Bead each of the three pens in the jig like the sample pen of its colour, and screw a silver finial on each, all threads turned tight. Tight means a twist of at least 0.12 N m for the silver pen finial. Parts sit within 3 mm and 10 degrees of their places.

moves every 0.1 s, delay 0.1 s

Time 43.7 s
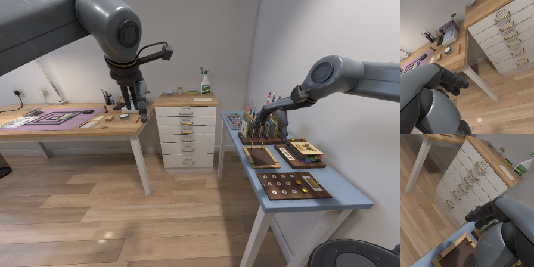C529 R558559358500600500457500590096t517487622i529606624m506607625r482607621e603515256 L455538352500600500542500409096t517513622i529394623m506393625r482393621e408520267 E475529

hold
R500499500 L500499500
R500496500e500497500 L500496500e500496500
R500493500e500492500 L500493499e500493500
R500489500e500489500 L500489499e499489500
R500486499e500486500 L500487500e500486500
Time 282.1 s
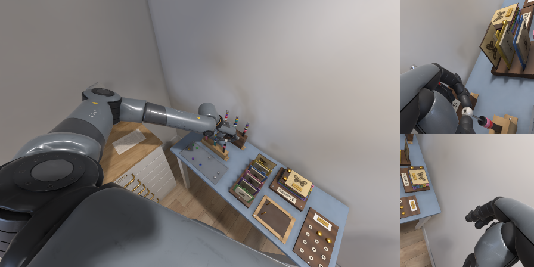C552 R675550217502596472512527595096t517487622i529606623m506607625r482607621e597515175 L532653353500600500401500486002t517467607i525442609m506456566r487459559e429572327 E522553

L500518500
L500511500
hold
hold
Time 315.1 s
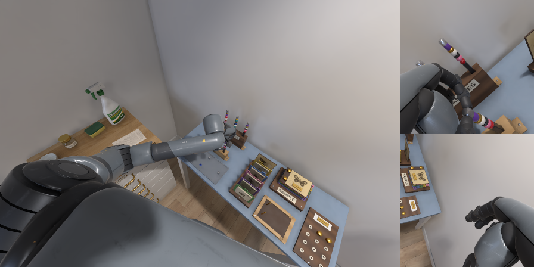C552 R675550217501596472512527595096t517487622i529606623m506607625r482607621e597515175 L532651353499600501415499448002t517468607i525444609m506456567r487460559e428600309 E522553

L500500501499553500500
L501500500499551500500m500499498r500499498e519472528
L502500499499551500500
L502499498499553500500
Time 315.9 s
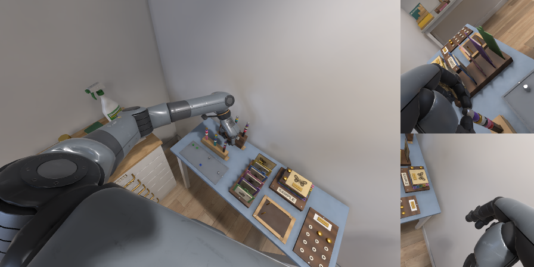C552 R675550217502596472512527595096t517487622i529606623m506607625r482607621e597515174 L533651352501600501448500586002t517468607i525444609m506455564r487458557e457583326 E522553

L500499498500516501500
hold
L498499500500500500500
hold
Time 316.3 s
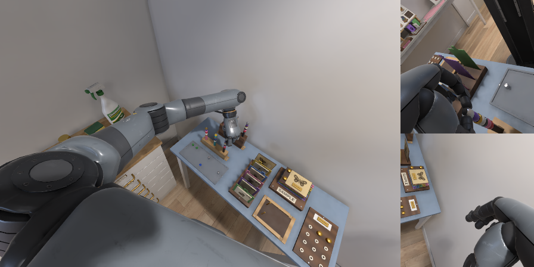C552 R675550217501596472512527595096t517487622i529606623m506607625r482607621e597515175 L533651352500600500470500595002t517468607i525444609m506455564r487458557e461582326 E522553

hold
L501500499
Lt502494498m500500499r500499500
L500500500t501497499i500503499
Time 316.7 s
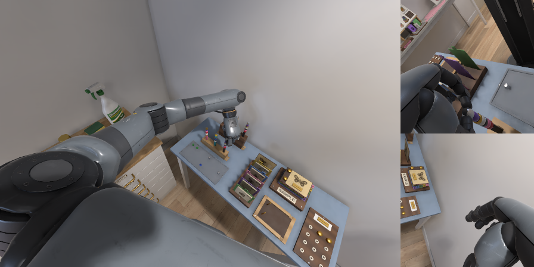C552 R675550217502596472512527595096t517487622i529606623m506607625r482607621e597515175 L533651352501600500469500595002t517468607i525444609m506455564r487458557e461582326 E522553

L499500501500499500500t500501500i500499500m500500501r500501500
L499500502500498500500m500500501r500501500
L498500502500496500500t500502500i500498500
L497500503500481500500t500502500i500498500
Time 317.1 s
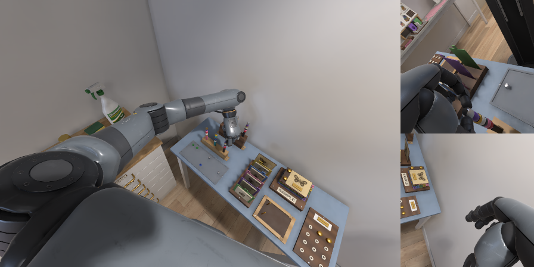C552 R675550217502596472512527595096t517487622i529606623m506607625r482607621e597515175 L533651352500600500467500594004t517469607i525442609m506455564r487459557e460582326 E522553

L498500502501462500500t500504500i500496500
L497500502501450500500i500494500m500501504r500501504e445510494
L497500501500446499500t500501500m500501507r500500506
L497499501500448499500m500501507r500500507
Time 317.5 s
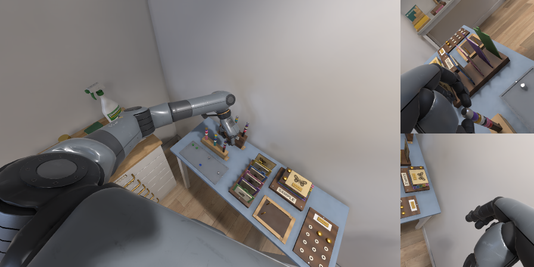C552 R675550217501596472512527595096t517487622i529606623m506607625r482607621e597515175 L532651353499600501421498561010t517473607i525437609m506456567r487459559e440586323 E522553

L498500500500450499500m500500506r500501506
L500500499500451499500r500501504
L500500498500451499500m500500502
L500499499501450499500m500500501
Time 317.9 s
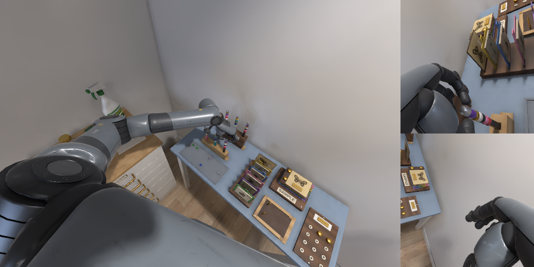C552 R675550217501596472512527595096t517487622i529606623m506607625r482607621e597515175 L531652353498600500400498491010t517472607i526436609m506456574r487460566e427591316 E522553

L499499499501449499500e503540466
L499500499501447499500
L499500499502446500500
L500500499502446500500
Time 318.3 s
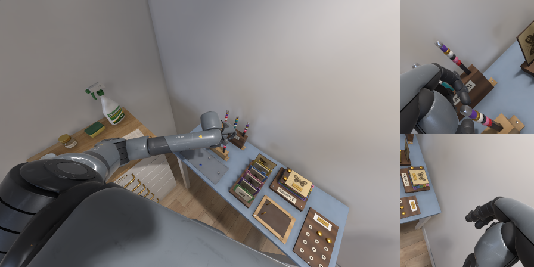C552 R675550217502596472512527595096t517487622i529606623m506607625r482607621e598515175 L531651353500600499435499424010t517472607i526435609m506456575r487460566e432608302 E522553

L500500499501445500500e543522480
L500500498500445501500
L500500499501446501500
L500499499501455501500
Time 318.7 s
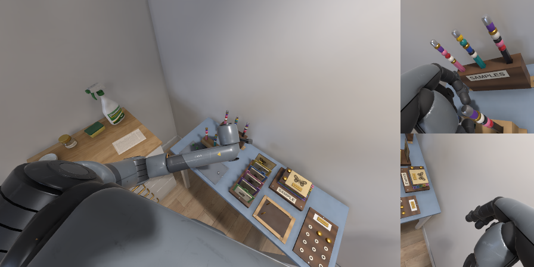C552 R675550217502596472512527595096t517487622i529606623m506607625r482607621e597515175 L531652353501600499510499400010t517472607i526435609m506456575r487460566e452615294 E522553

L500499499501475501500
L500500499
L499500500500499501500
hold
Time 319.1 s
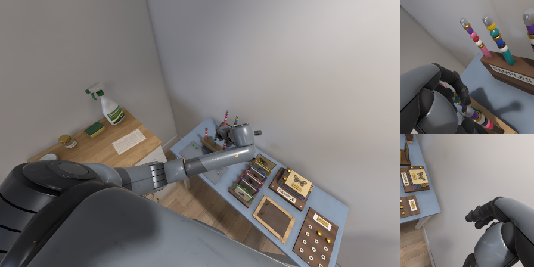C552 R675550217501596472512527595096t517487622i529606623m506607625r482607621e597515175 L531651352500600500541500409010t517472607i526435609m506456575r487460566e459616293 E522553

hold
L501500501t500496501i499505500
L501500503
Lt500496500i499505500
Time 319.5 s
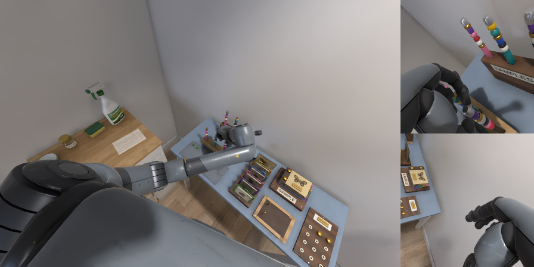C552 R675550217502596472512527595096t517487622i529606623m506607625r482607621e597515174 L531651353499600500541500409007t517470608i525438609m506456575r487460566e459615293 E522553

Li499505500
Li499505500
L499500500500501500500t501502499i500501499
L500500498500508500500t501498499i500502498m500500499r500500499e490500504
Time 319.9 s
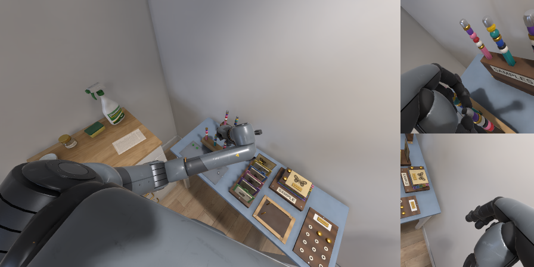C552 R675550217502596472512527595096t517487622i529606623m506607625r482607621e597515174 L531651353499600500540500409003t517469608i525443610m506456575r487460566e459615293 E522553

L502500497500517500500t501494497i500504496m500500497r500500497
L501500499500532500500t501493497i500506496
L501500502499545500500m500500497r500500497
L500500502499551500500t501493498i500507498m500500497r500500497e452487515
